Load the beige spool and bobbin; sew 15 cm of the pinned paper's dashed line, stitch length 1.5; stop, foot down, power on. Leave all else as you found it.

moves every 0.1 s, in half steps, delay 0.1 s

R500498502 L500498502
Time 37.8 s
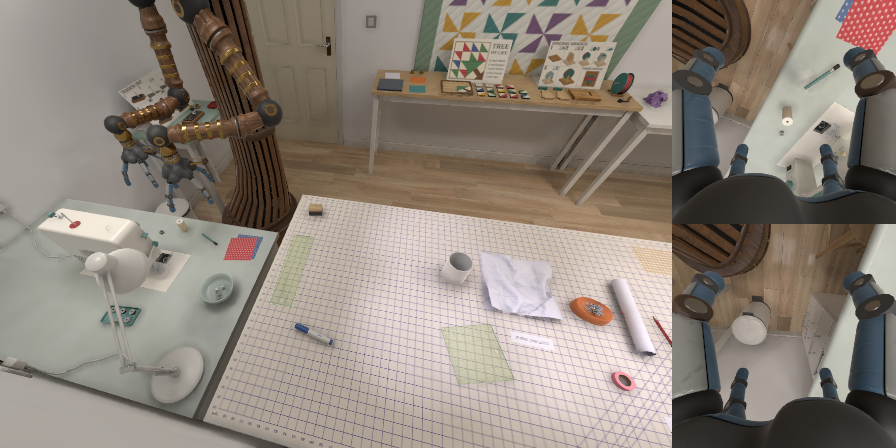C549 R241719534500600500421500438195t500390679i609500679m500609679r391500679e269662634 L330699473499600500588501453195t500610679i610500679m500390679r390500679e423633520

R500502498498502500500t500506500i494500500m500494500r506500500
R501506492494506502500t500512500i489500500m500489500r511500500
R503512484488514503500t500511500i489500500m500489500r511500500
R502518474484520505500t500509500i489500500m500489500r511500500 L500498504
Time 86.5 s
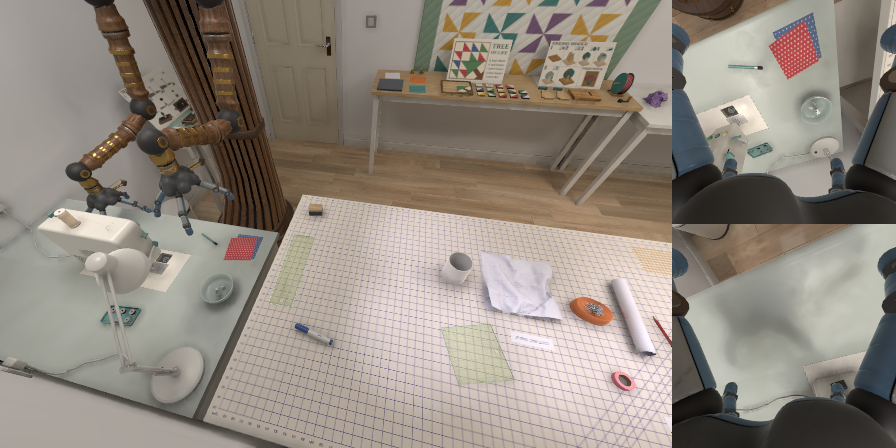C549 R219738477500600498522498402195t500363659i637500662m500640661r362500662e255649573 L358679430507600494596495527195t500637659i637500662m500361661r363500662e377645529

R496408504490500497500m500499500 L513486515486458503500
R495422486490500497500 L513486513486460503500
R494448476494500498500 L513486511486460501500
R494474470 L513486511486460501500
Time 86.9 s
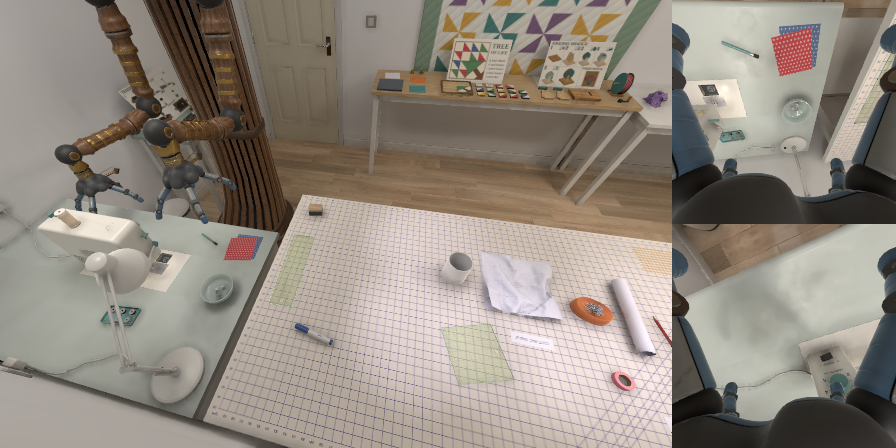C549 R218721476502600490522490403195t500363659i637500662m500637662r362500662e259650580 L361676433508599486582501557195t500637659i637500662m500361661r363500662e377647535

R494494472 L513486511486460503500
R497500484 L511486513486458503500
L513484513486458503500
R502498502498500500500 L513486515484460503500
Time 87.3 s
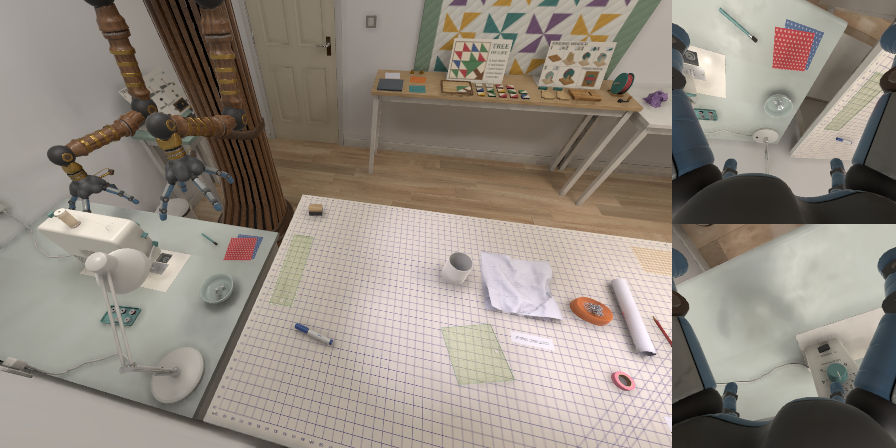C549 R217720471502600491522490403195t500363659i637500662m500637662r362500662e256649575 L364673434512597479560510580195t500637659i637500662m500361661r363500662e377648541

L513486513484460501500
L513486513486460501500
R500498502 L513486511486460503500
L513486511486460503500
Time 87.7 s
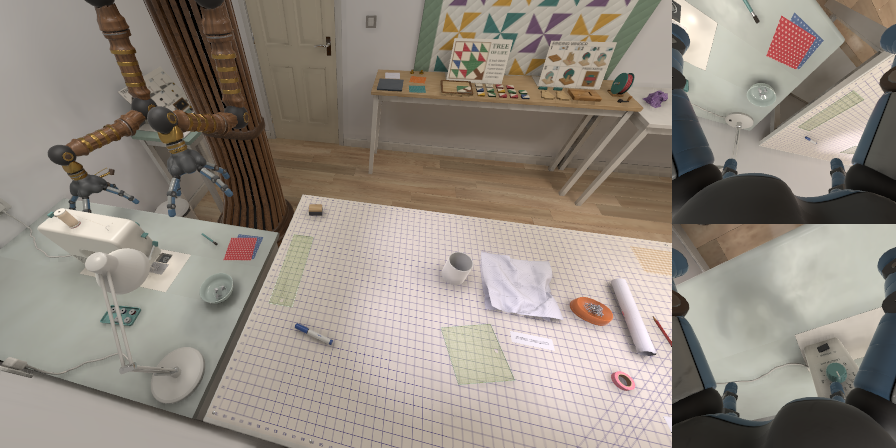C549 R217720472502599490522490403195t500363659i637500662m500637662r362500662e256649575 L367670437518594473532521592195t500637659i637500662m500361661r363500662e377649546

L511486511486460503500
L511486511486460503500
L511486511488462501500
L509490509490470501500
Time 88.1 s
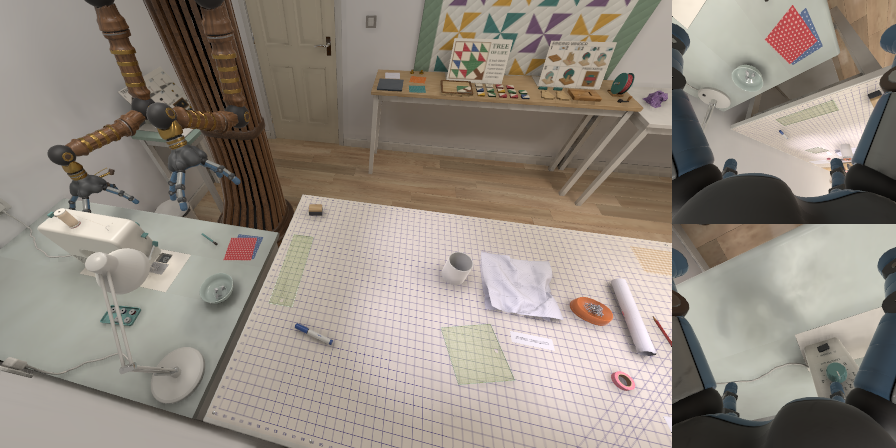C549 R217720472502599490522490403195t500363659i637500662m500637662r362500662e256649575 L369667438525592469502531595195t500637659i637500662m500361661r363500662e378650549

L507492508492478501500
L504496506496488500500
hold
hold
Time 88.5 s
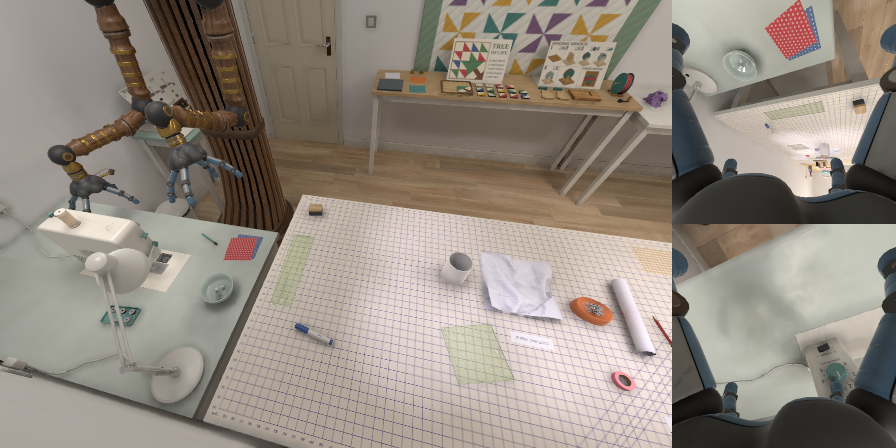C549 R217720472502599490522490403195t500363659i637500662m500637662r362500662e256649575 L371666439529591469488536593195t500637659i637500662m500361661r363500662e377650550

hold
R504504502
R506512502
R506514500
R506512500
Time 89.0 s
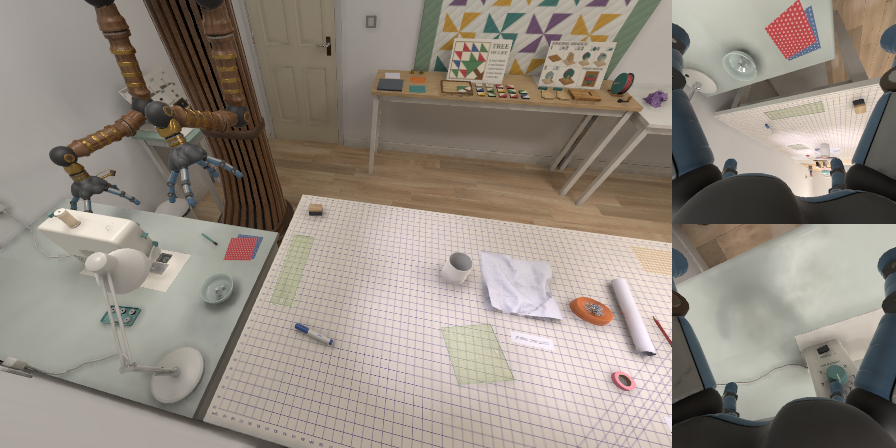C549 R218722471502599490522490403195t500363659i637500662m500637662r362500662e256649575 L371666440529591469488535593195t500637659i637500662m500361661r363500662e377650550

R508506501
R512504501m501502499
R512502499
R514500499 L502498500
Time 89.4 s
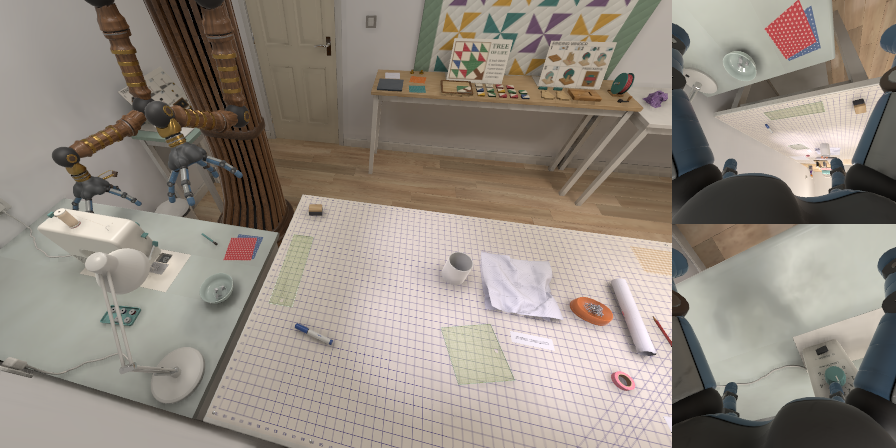C549 R219722471502599488521488403195t500363659i637500662m498638662r362500662e257649576 L370666440529591469488535593195t500637659i637500662m500361661r363500662e377650550

R514502499
R512502499m502500500
Rm502500500
hold
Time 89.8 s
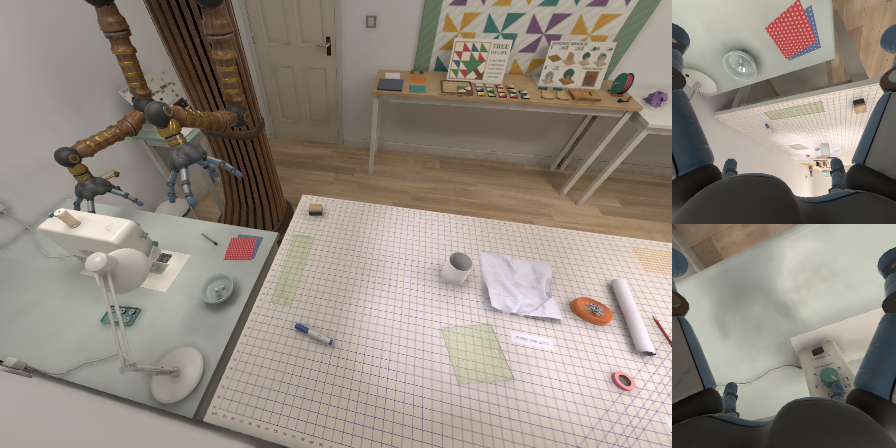C549 R222722470502599488521488403195t500363659i637500662m500639661r362500662e257650577 L371666439529591469488535593195t500637659i637500662m500361661r363500662e377650550

Rm502499501
Rm501499501
Rm501498501
R502502502
R506502502m500497502
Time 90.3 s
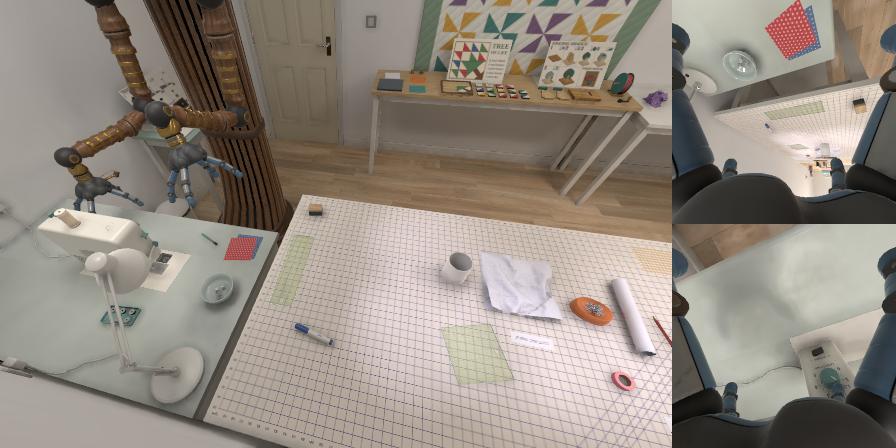C549 R222722470502599488522488403195t500363659i637500662m501640661r362500662e257650576 L371666439529591469488535593195t500637659i637500662m500361661r363500662e377650550

R508504501
Rm500497502
Rm500497502
R502502504m499497502
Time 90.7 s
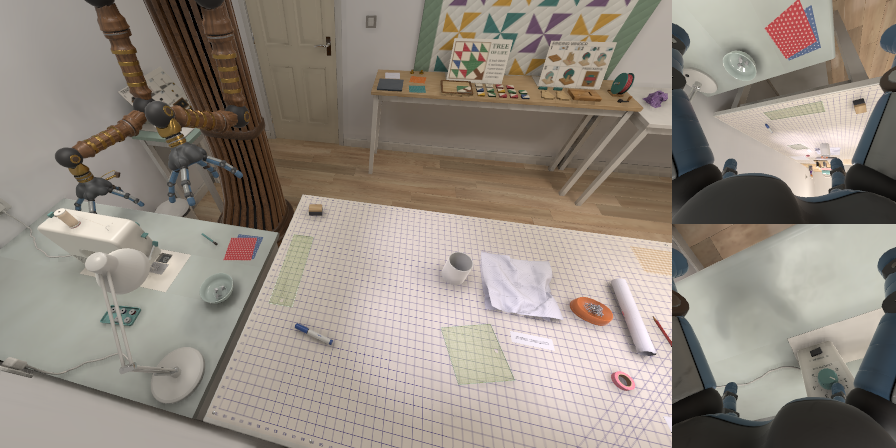C549 R222723470502599488522488403195t500363659i637500662m501639661r362500662e257650577 L371666439529591469488535593195t500637659i637500662m500361661r363500662e377650550

hold
Rm499496502
R502502502m500496502
hold
R502504504
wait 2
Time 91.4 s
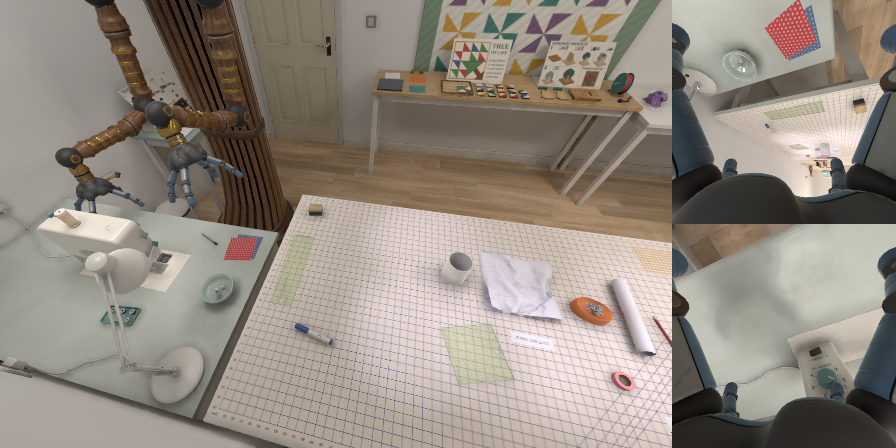C549 R223723470502599488522487403195t500363659i637500662m500638662r362500662e257650577 L371666439529591469488535593195t500637659i637500662m500361661r363500662e377650550

hold
R502504504
hold
R502504504
hold
